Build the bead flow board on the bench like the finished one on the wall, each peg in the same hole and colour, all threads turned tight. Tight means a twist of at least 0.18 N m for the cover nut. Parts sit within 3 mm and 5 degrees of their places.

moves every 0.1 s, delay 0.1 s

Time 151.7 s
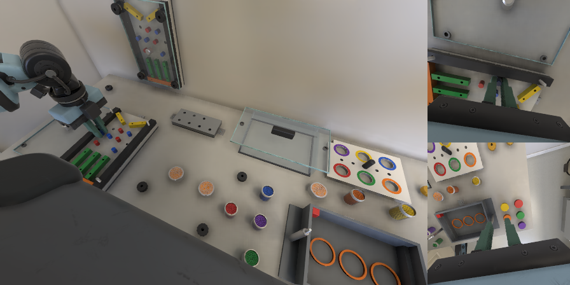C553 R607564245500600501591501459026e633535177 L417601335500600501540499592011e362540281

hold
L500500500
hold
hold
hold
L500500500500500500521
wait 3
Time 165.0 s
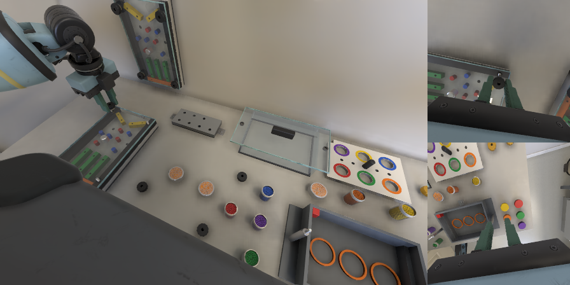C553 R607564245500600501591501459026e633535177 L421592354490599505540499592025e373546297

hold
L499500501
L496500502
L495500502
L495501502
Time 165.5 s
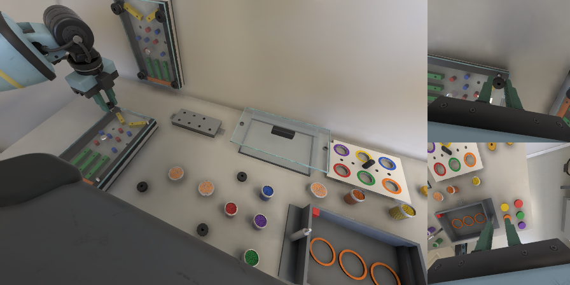C553 R607564245500600501591501459026e633535177 L420592354490599505540499592025e372546297

L496502502501499500500
L498504501
L499505500500500500500
L500506500
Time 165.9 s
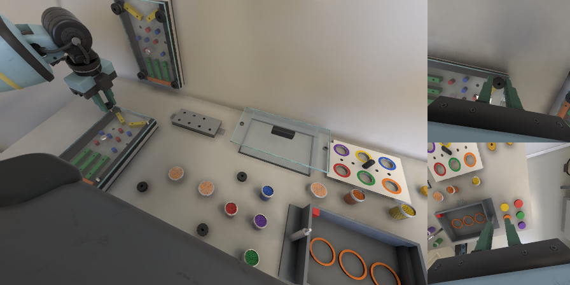C553 R607564245500600501591501459026e633535177 L418593355490599506539498592025e372545296

L500506500
L500506500
L500504500
hold
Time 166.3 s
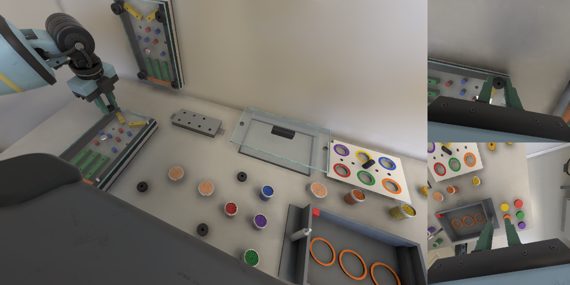C553 R607564245500600501591501459026e633535177 L418596355490599506540499592025e372546296

hold
L500502500500524500500
L500502500500549500500
L500502500500559500500
L500502500500558500500
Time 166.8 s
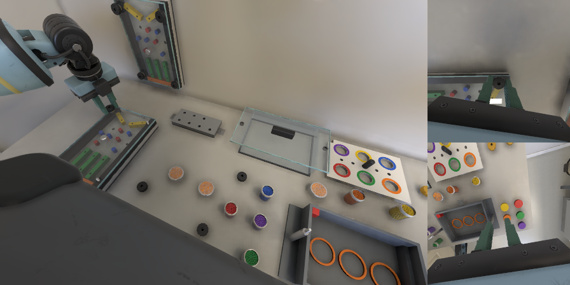C553 R607564245500600501591501459026e633535177 L418596355492599509568499573025e370545295

L500502500500557500500
L500502500500556500500
L500502500500555500500
L500502500500555500500
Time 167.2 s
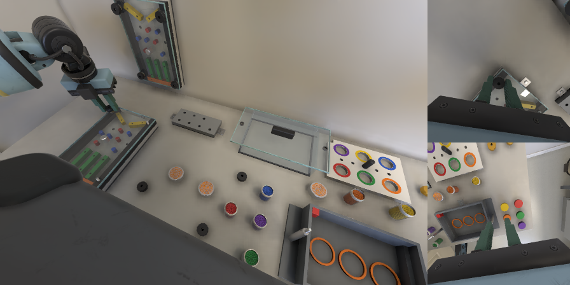C553 R607564245500600501591501459026e633535177 L419596355499599512600500509025e368544291

L500502500500555500500
L500502500500555500500e499497500
L500502500500555500500
L500502500500555500500
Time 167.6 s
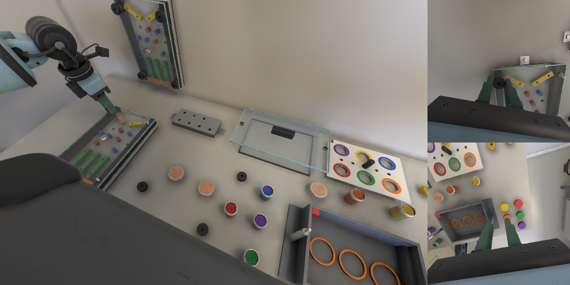C553 R607564246500600501591501459026e633535177 L419596355508599508569500428025e367543290

L500501500501555500500
L500501500501556500500
L500500500500558501500
L500500500501559501500e506500509
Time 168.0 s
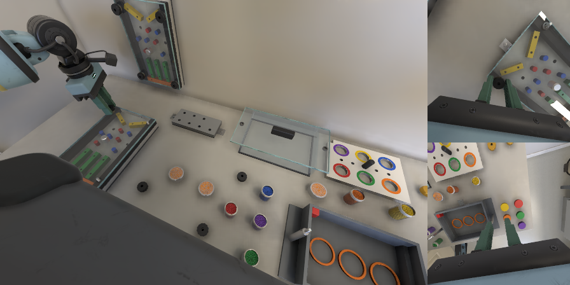C553 R607565245500600501591501459026e633535177 L419596355511599501506501400025e369544292

L500499500501559500500
L500499500500559500500
L499498500500560500500
L499498500500560500500
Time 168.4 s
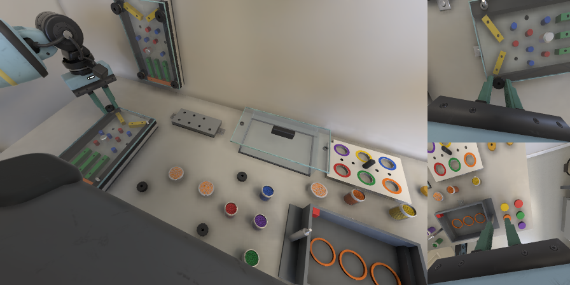C553 R607564245500600501591501459026e633535177 L419596355506599492421500439025e372545296

L499498500500560500500
L500497500501560500500
L500497500501556500500
L500497500500535500500
